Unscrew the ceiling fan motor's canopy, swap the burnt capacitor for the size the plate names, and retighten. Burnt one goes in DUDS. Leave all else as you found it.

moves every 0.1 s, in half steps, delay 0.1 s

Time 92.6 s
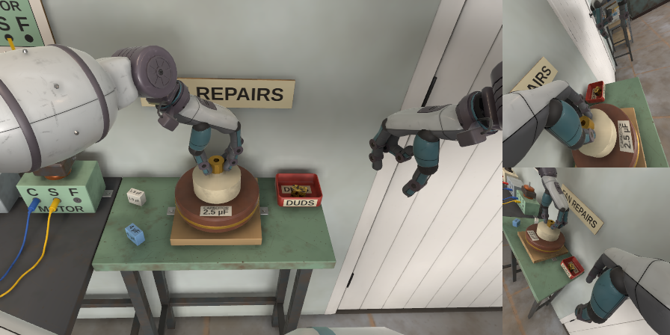C541 R569605369500600500449500586035t521520654i521596655m509554592e697574352 L486619390500600501408500461022t524464653i534423654m509420654e403557290

L499508507497590500500
L500508508497566500500
L501508507497528500500t496483495
Lt499483495
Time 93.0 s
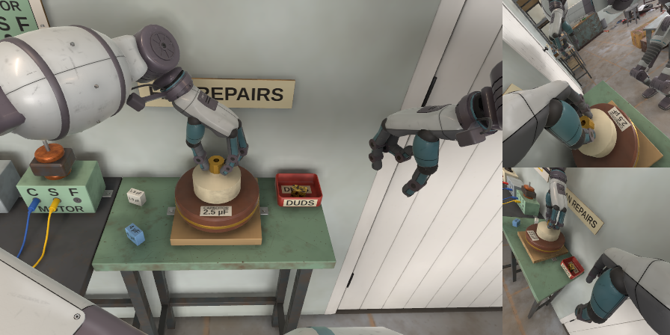C541 R569605369500600500449500586035t521520654i521596655m509554592e697574352 L486619390500600501401500511022t524464654i534422654m509419654e407555300

hold
L501508507499500501500t499485496i499506498m499506498
L501506507499498501500t499493498i499503499m500503499
L503504506499494501500t499500500i500499500m500500501
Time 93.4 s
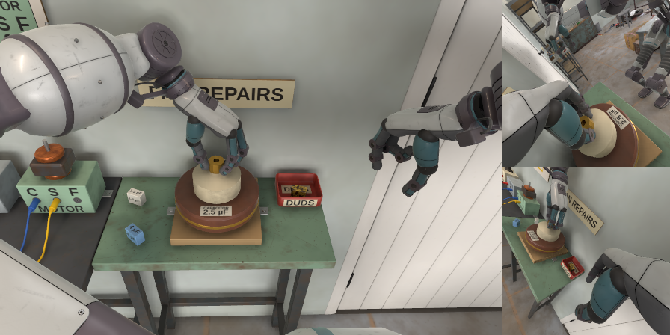C541 R569605369500600500449500586035t521520654i521596655m509554592e697574352 L486619390500600500401500514022t524464654i534423654m509419654e408555301

L503504506500492500500t499500500m500499500
L501504504500492500500t499500500i500499500
L501504504500484500500t499500500i500499500m500498500
L501502504500472500500t499501500i500498500m500497500
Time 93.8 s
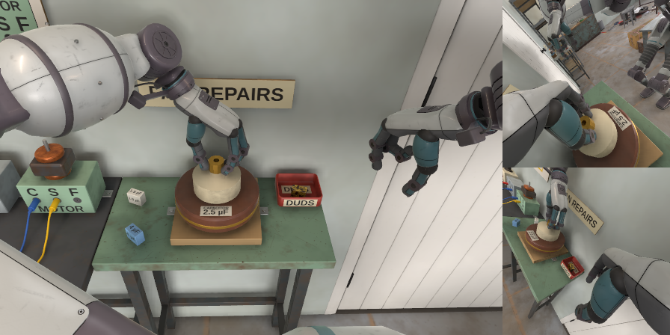C541 R569605369500600500449500586035t521520654i521596655m509554592e697574352 L486619391500600500400500508027t525467654i534421654m509418654e407555300

L500502503500450500500t498505499i500493500m500493500
L499502501500428500500t497506499i499491500m500494500
L499500499501420499500t497504499i499492500m500497500
L501498499503424500500t499501500i499497500
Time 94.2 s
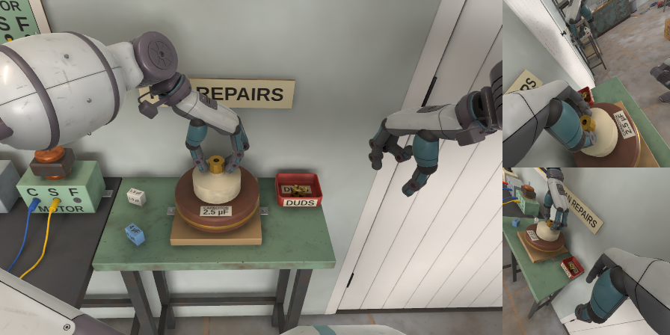C541 R569605369500600500449500586035t521520654i521596655m509554592e697574352 L486619391499600499406499466039t522472653i534413654m509412654e403556289

L501498499503430500500i500501500m500501500
L503498500501432499500t500499500e489506463
L501498501501432499500
L500500500503432500500
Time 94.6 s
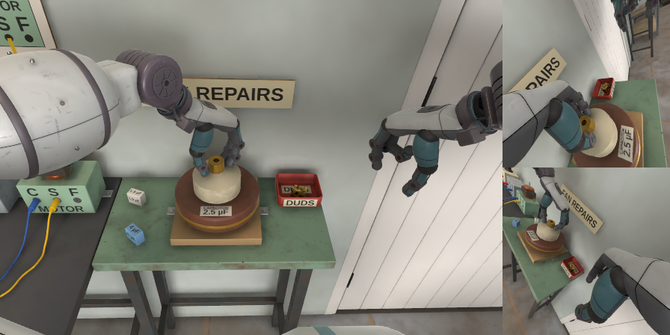C541 R569605369500600500449500586035t521520654i521596655m509554592e697574352 L486619391500600499436499423039t522472653i533412654m509412654e401556281

L501498499503432500500
L501498499501432501500e506478506
L501498501501430501500e510478521
L501500501501428501500
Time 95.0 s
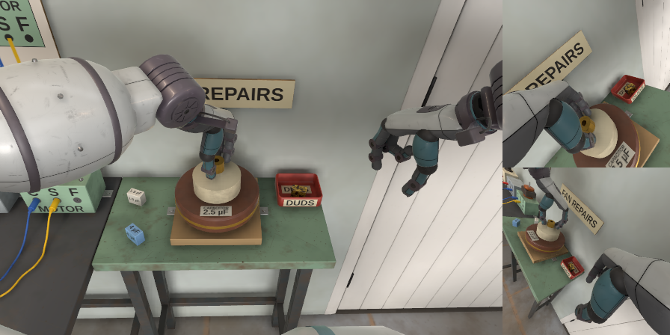C541 R569605369500600500449500586035t521520654i521596655m509554592e697574352 L486619391500600500481500402039t522472653i533413654m509412654e402552282

L501500501501424501500
L501498501501418501500e543430564
L501498501501412501500
L501500501499406501500
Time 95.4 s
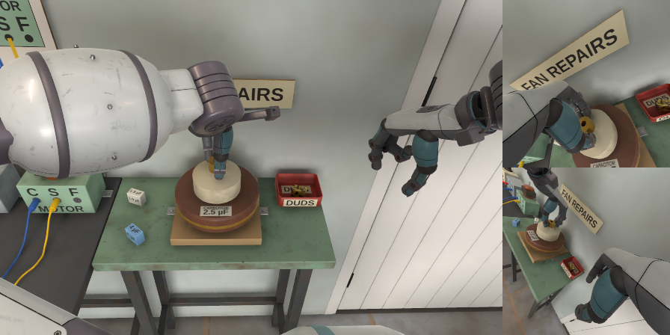C541 R569605369500600500449500586035t521520654i521596655m509554592e697574352 L486619391501600500539500408039t522472653i533413654m509412654e410539295

L501500501499400501500
L501500501500396503500e589436603
L503500500499394504500
L501500501497394503500
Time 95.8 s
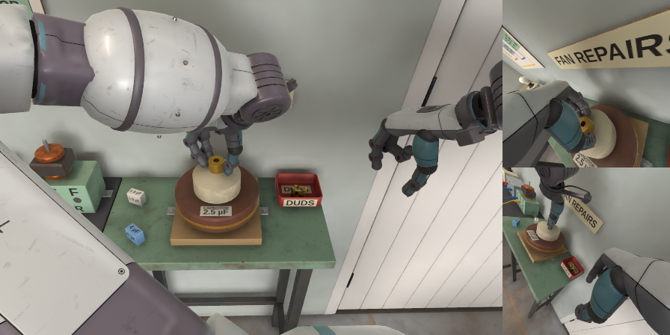C541 R569605369500600500449500586035t521520654i521596655m509554592e697573352 L486619391501600501587499451039t522472653i533413654m509412654e423528310

L501500501497410503500
L501500499497450503500
hold
L499498499
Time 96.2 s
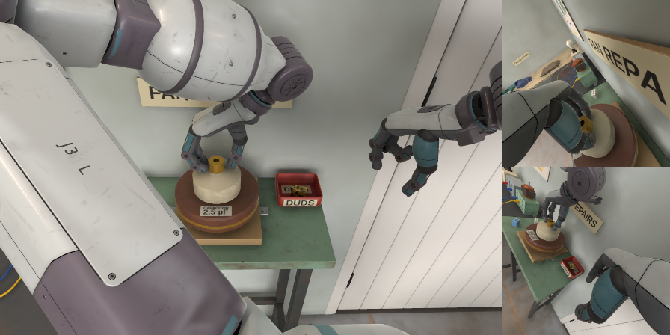C541 R569605369500600500449500586035t521520654i521596655m509554592e697573352 L486619391500600500600500509039t522472653i533413654m509412654e436523323

L500498500500500500500
Lt500498500i500502500m500502500
L501502501500502500500t500494500i500505500m500506500
L500500500500504500500t500491500i500508500m500509500
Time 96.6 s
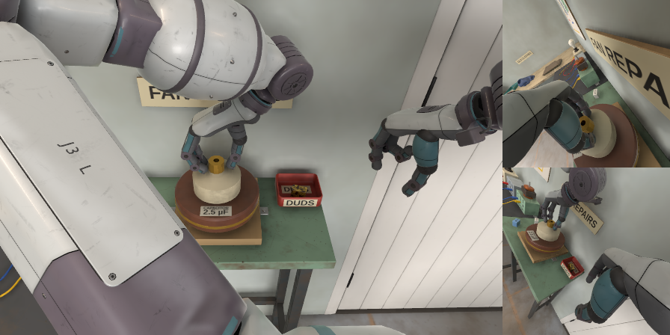C541 R569605369500600500449500586035t521520654i521596655m509554592e697574352 L486619391500600500599500510036t522471653i533414654m509414654e436523323

Lt500496500i500504500m500504500
L500500500500504500500t500497500i500504500m500498500
L500500500500504500500t500493498i500503499m499504498
L500500500500510500500t501482495i499508498m499510497
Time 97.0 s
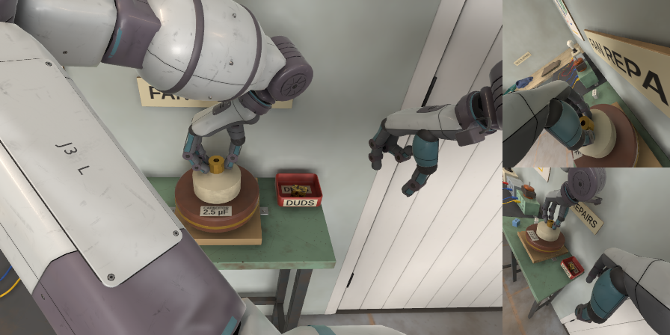C541 R569605369500600500449500586035t521520654i521596655m509554592e697574352 L486619391500600500600500507027t522465653i534420654m509416655e436523323

L500500500500522500500t502477493i499510497m499513496e485508487
L499500499500542500500t501482495i499507498m500511497
L499500499500574500500t501481494i499508498m500512496
L499500501500598500500t500478493i498509497m500512496
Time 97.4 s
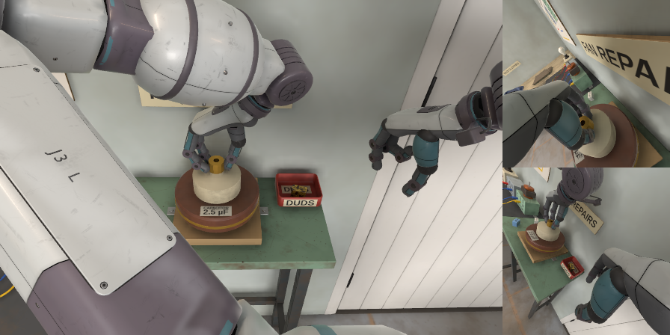C541 R569605369500600500449500586035t521520654i521596655m509554592e697574352 L486619391500600500598500482023t523464653i534422654m509419654e430524316

L497500500501604499500t500474492i498510497m499513495e412554410
L497500500500604497500t501471490i498511496m499514494
L497500500500598497500t501472490m499514495
L497500500501592499500t500473491i499510497m500513495
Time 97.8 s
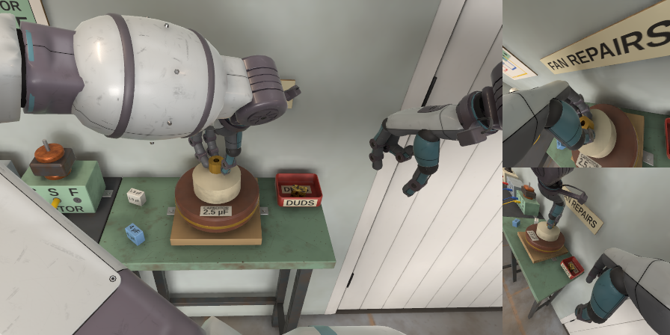C541 R569605369500600500449500586035t521520654i521596655m509554592e697574352 L486619391500600499565500424022t523464653i533423654m508420654e416533302

L496500501501588499500
L496502501501582499500
L496502504500576497500t498475492i499508498m500511496
L496502504500572497500t497476492
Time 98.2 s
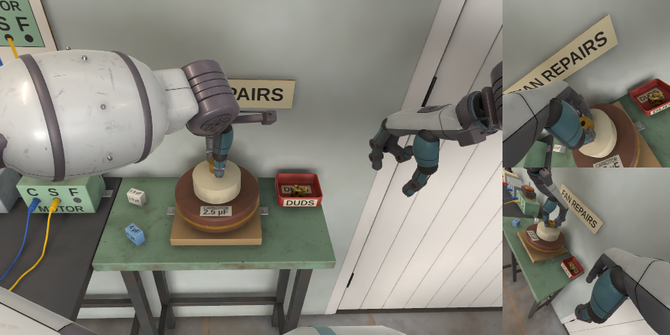C541 R569605369500600500449500586035t521520654i521596655m509554592e697574352 L486619391499600500498500400022t524464653i533423654m509420654e403550284

L496502504500568497500t497477492m499510496
L496502504500566497500t497478493i499507498
L497502506499566499500t496479494m499509497
L497504506499566499500i499506498m500509497
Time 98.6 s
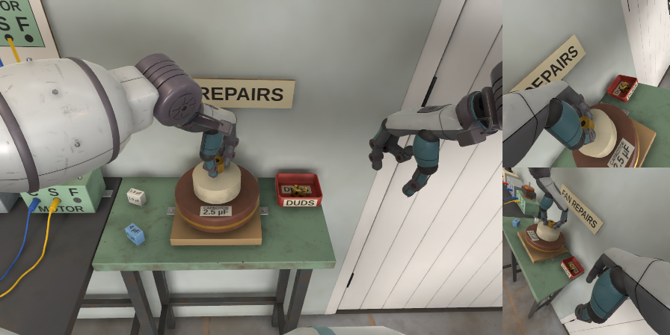C541 R569605369500600500449500586035t521520654i521596655m509554592e697574352 L486619390499600500449500414022t524464653i534423654m509420654e401556281

L497504506499566499500
L497504506499568499500t496479493
L497506506499572499500e512502547
L499506507497574500500
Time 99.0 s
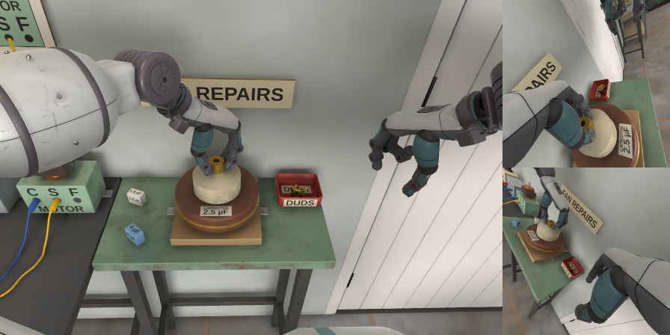C541 R569605369500600500449500586035t521520654i521596655m509554592e697574352 L486619390499600501413500450022t524464653i534423654m509420654e402557287

L499508507497582500500
L500508506497588500500t496478492i498508497m500510496
L501508507497564500500
Lt496476492m500511496
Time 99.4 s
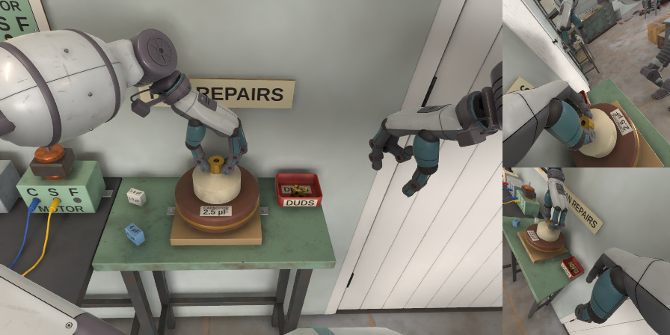C541 R569605369500600500449500586035t521520654i521596655m509554592e697574352 L486619390501600501400500508022t524464653i533423654m509420654e407554300

Lt501472491i498510497m499513496
L500506506499500501500t501471490i498511496m499514495
hold
Lt500476492i499510497m499512496
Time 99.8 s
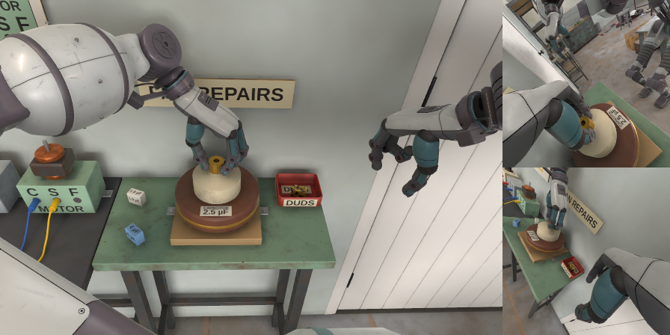C541 R569605369500600500449500586035t521520654i521596655m509554592e697574352 L486619390501600500401501514022t524464653i533423653m509420654e408554301

L503504506499496501500t499490497i499504499m500505498
L501504504499494501500t499500500i500499500m500499500
L501502504500494500500t499500500
L500502506500492500500t499500500i500499500m500499500
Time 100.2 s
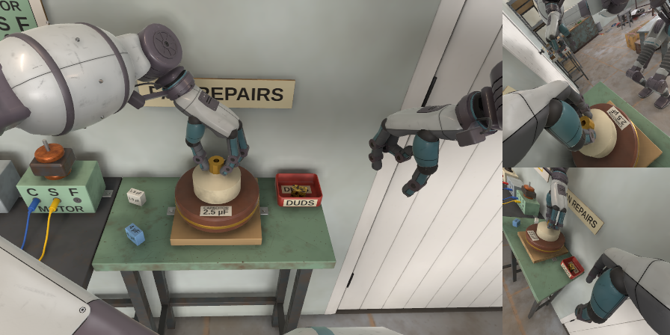C541 R569605369500600500449500586035t521520654i521596655m509554592e697574352 L486619390500600500401500511025t525466653i534422654m509419654e408554301

L501502504500482500500t499500500i500499500m500499500
L500502503500470500500t499502500i499498500m500497500
L499502501500448500500t499504499i499494500m500494500
L500500500500426500500t498505500i499493501m500494501
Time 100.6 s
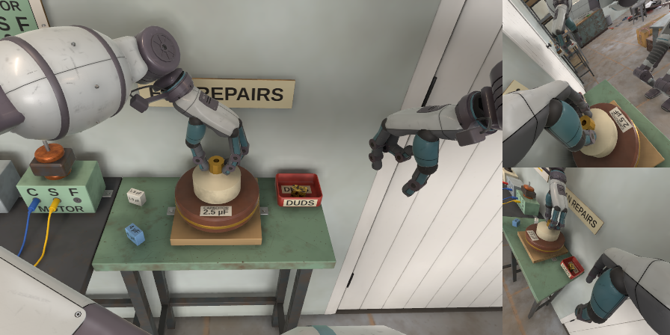C541 R569605369500600500449500586035t521520654i521596655m509554592e697574352 L486619391500600500400500494030t524468653i534419654m509417654e405555295

L500500500501420499500t498503500i500493500
L501498499503424500500i500497501m500499501e481512443
L501498499503430500500t499500500i501500500m500501500
L500500500501432499500
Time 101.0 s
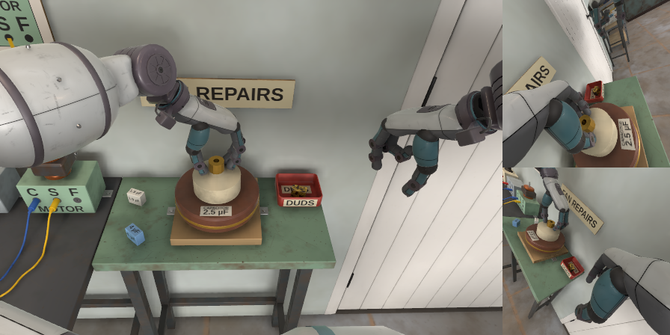C541 R569605369500600500449500586035t521520654i521596655m509554592e697574352 L486619391499600500420499441039t522471653i533412655m509412655e401556283

L500500500501432499500
L501498499503434500500e502490487
L501498499501434501500
L501500501501432501500e508476511
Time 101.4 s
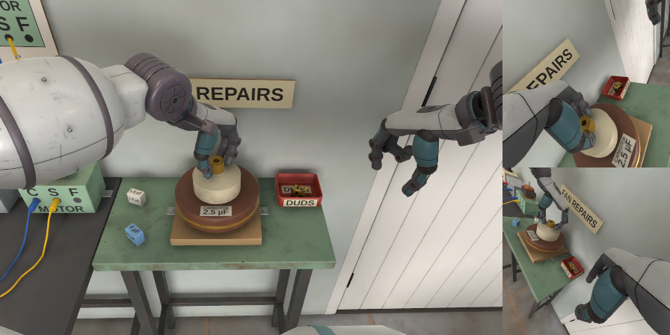C541 R569605369500600500449500586035t521520654i521596655m509554592e697574352 L486619391500600500453500412038t522471653i534413654m509413655e401555280

L501500501501430501500e508490526
L500500500501428501500e514484537
L499500501501422501500
L501498501501418501500e542436568
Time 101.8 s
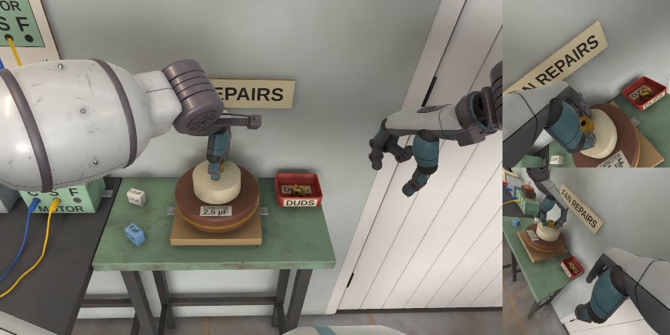C541 R569605369500600500449500586035t521520654i521596655m509554592e697574352 L486620391501600500510500401038t522471653i534413654m509413655e405548287

L503498500500412503500
L503500500499406501500
L501500501499400501500
L500500503497396503500
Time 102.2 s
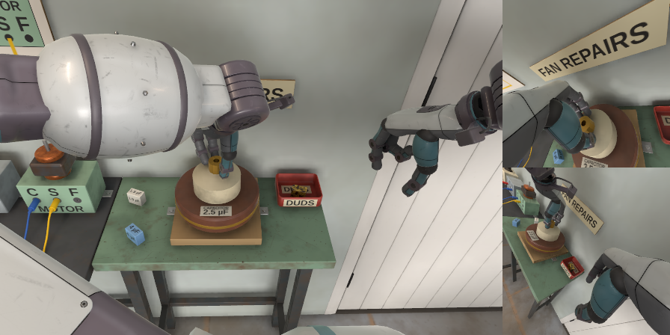C541 R569605369500600500449500586035t521520654i521596655m509554592e697573352 L486619391502600501570499429038t522471653i534413654m509413654e418533305

L501500501499394504500e588452599
L503500500499394504500
L501500499497414503500
L500500500497454503500
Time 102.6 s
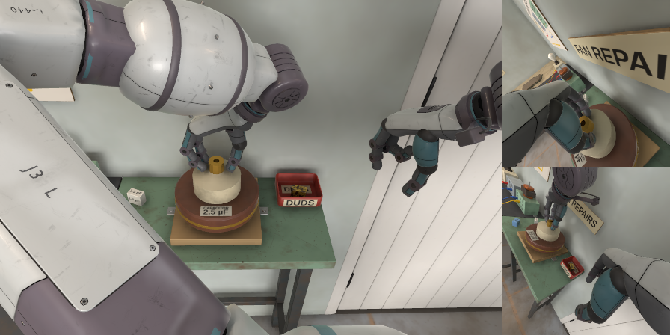C541 R569605369500600500449500586035t521520654i521596655m509554592e697574352 L486620391501600501600499498038t522471653i534413654m509413654e433525322

hold
hold
hold
hold
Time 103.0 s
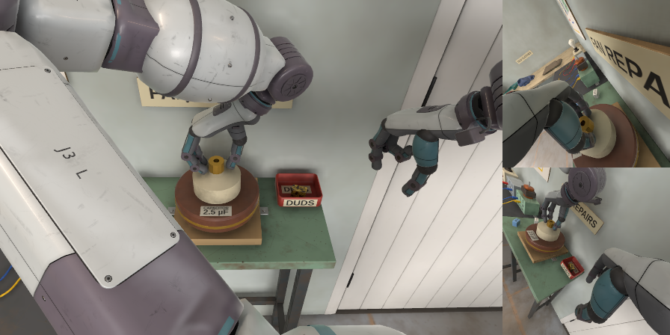C541 R569605369500600500449500586035t521520654i521596655m509554592e697574352 L486619391500600500599500511038t522471653i534413654m509413654e435525324

L500500500500502500500i500501500m500501500
Lt499496500i500504500m500505500
L500500500500504500500t499493500i500508500m500508500
L500500500t500490500i500510500m500510500
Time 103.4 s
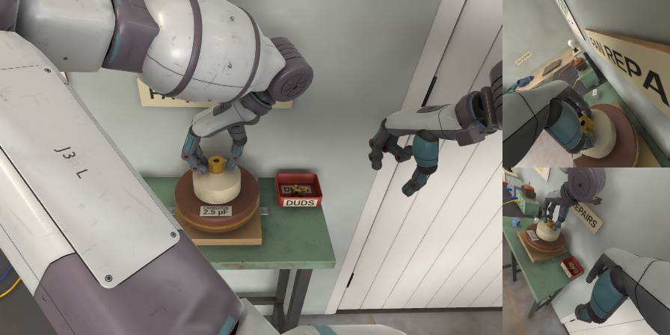C541 R569605369500600500449500586035t521520654i521596655m509554592e697574352 L486619391500600500600500509033t521469653i534415654m509416655e435525323

L500500500500504500500t500490500i500510500m500503500
L500500500500508500500t500502500i500505500m500500499
L500502500499518499500t501494498i499502499m499506498
L500502500499534499500t502479493i498508496m499513495e476510479
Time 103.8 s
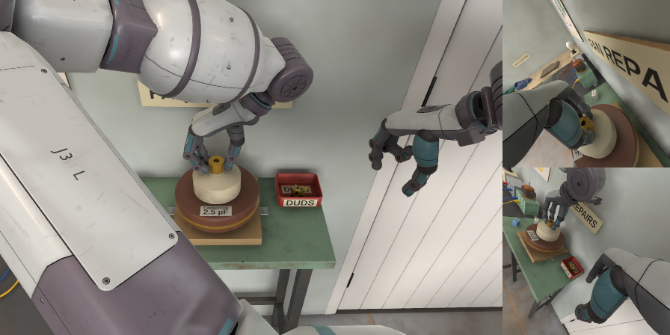C541 R569605369500600500449500586035t521520654i521596655m509554592e697574352 L486619391500600500600500504026t522467654i535423655m509418655e434525322

L501500499500566500500t502473492i498511496m499515495
L500500500501594499500t501471490i498513496m500516494
L500500500501606499500t502468488i498514495m500517493e415548410
L499500499501608499500t502465486i497515494m499518492
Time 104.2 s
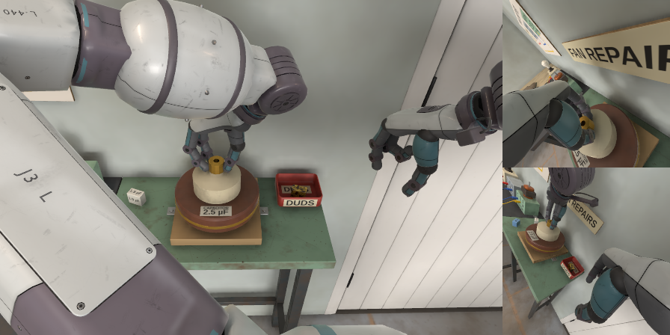C541 R569605369500600500449500586035t521520654i521596655m509554592e697574352 L486619391500600499587500451022t523465653i534424654m509420655e421531309

L497500500500602497500
L497500500500596497500
L497500500500590497500
L496500501500582497500
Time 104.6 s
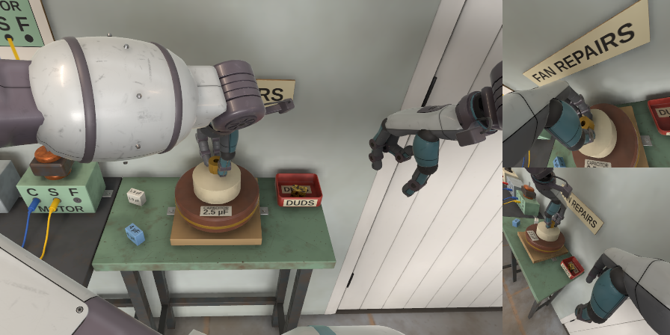C541 R569605369500600500449500586035t521520654i521596655m509554592e697574352 L486619391499600499538500407022t523464653i533424654m508420654e409542294

L496502501500578497500
L497502503500574497500
L497502503500570497500t499465486m500517493
L496502504499566499500
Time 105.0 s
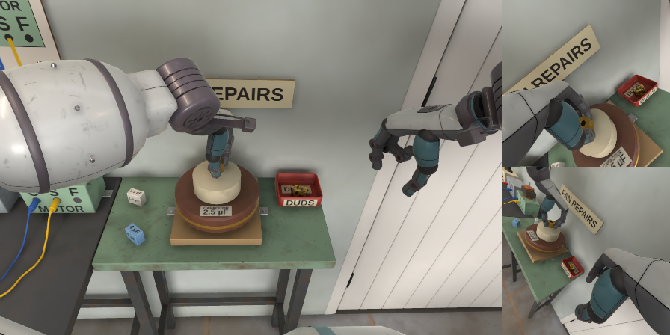C541 R569605369500600500449500586035t521520654i521596655m509554592e697574352 L486619390499600500473500404021t524464653i533424654m508421654e401556281

L496502504499558499500
L496502504499546499500
L496502504499540499500
L499502504499538499500
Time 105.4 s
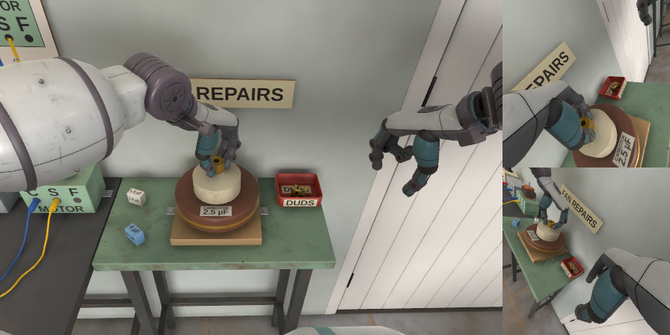C541 R569605369500600500449500586035t521520654i521596655m509554592e697574352 L486619390499600501437500422022t524464653i534424654m509420654e400558281

L499502504499538499500
L499502504497538500500t498465487
L499502504497538500500
L499502504497540500500
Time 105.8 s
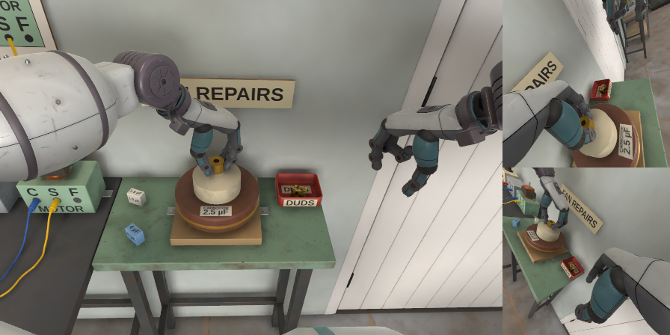C541 R569605369500600500449500586035t521520654i521596655m509554592e697574352 L486619390500600501418500443021t525464653i533423654m509421654e401558285

L499502504497540500500t495466487m500516494
L500502503497540500500
L500502503500540500500t492466486i498517494
L500504503499540501500
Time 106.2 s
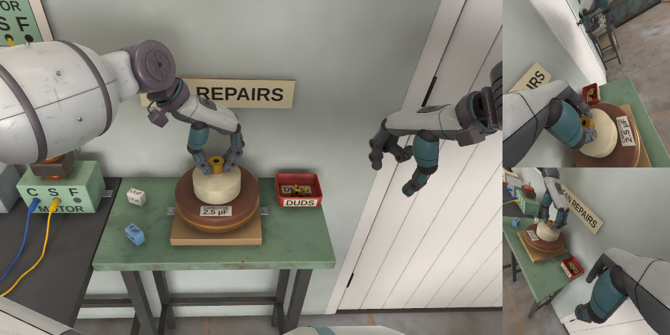C541 R569605369500600500449500586035t521520654i521596655m509554592e697574352 L486619391500600501405500469021t527464653i533423654m509422654e403557291

L500504503497532500500
L500504503497522500500t489466486m499514494
L500500500501492501500
Lt486466486m500512495
